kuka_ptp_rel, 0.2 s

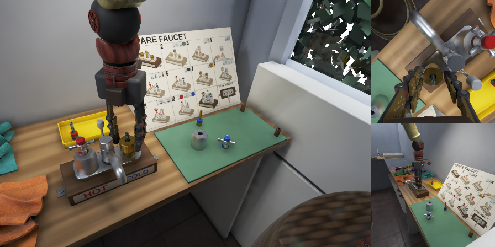R joints -33 21 40 91 0 27 -129, 479 289 967, 0 1 -100, 32 95 1, 46. Torso joints 380. Camera 57 256 1350, 76 -20 -62, -19 -98 9

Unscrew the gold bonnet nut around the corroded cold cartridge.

PTP_REL {A1 -0.08, A2 0.14, A3 -0.10, A4 -0.14, A5 -0.28, A6 0.27, A7 23.18}
GRIP(54.1)
